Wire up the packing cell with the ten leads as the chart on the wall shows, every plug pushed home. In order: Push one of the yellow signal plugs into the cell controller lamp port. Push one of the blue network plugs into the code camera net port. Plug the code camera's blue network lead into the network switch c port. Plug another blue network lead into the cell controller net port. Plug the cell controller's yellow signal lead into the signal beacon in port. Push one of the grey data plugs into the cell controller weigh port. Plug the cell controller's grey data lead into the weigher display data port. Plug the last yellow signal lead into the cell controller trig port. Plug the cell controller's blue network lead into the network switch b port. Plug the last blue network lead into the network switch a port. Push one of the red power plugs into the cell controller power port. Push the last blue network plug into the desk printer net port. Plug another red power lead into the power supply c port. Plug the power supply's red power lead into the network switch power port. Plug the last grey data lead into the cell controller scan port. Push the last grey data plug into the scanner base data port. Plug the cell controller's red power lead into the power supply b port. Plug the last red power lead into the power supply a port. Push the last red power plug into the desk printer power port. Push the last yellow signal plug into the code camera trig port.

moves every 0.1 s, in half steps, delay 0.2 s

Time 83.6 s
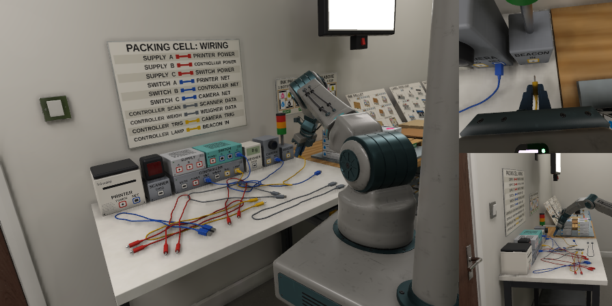C515 R573596575476588541585499553010e561514473

hold
R500500500
hold
R499500502
R494500511
R489500517499502502500
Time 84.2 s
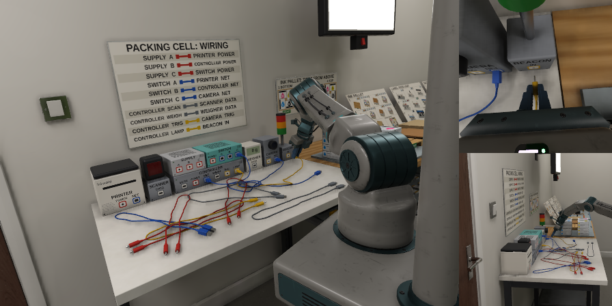C515 R571598578476588541585499553010e561517474

R488500521
R489498519500500500500
R489500517
R491500514
R494500511
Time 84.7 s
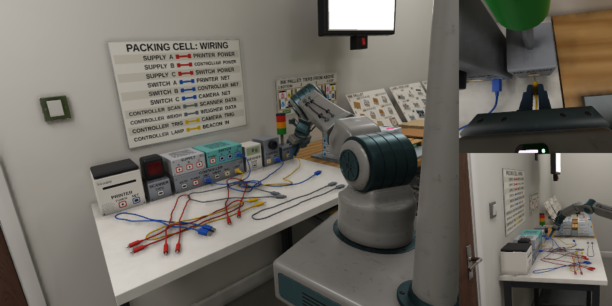C515 R568598582476588541585500552010e562523476

hold
R496498505
hold
hold
R495500509
R491500514504500501500
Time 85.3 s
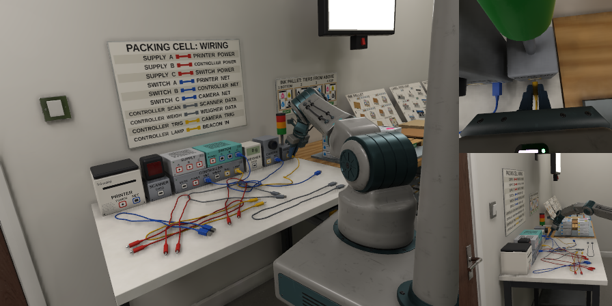C515 R567598583476588540585499552010e562525476

R490500515
R489502517
R491502514504500501500
hold
hold
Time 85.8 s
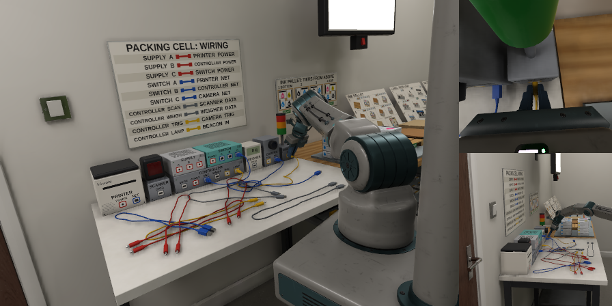C515 R566598584476588541585499552010e563527477

R497500503502500501500
R501500498
R501500496500500500500
hold
R501500496
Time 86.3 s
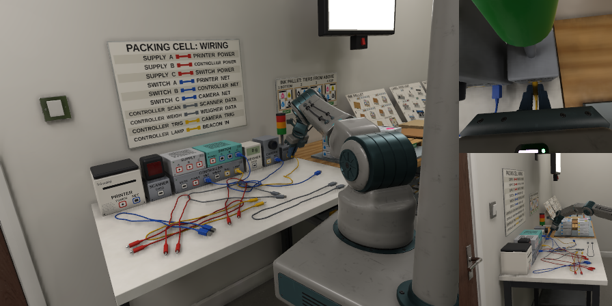C515 R566598584476588541585499552010e563526477

hold
hold
R501500496500500500512
hold
hold
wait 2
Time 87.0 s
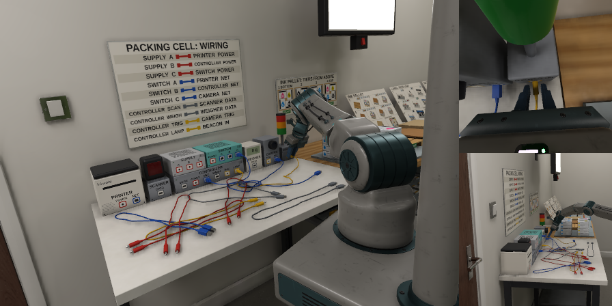C515 R567598584476588541585499552022e562525476

hold
R504486495e493492497
R507472488500502500500
R504456472500510500500
R500452455500520500504
R487462437500538500500
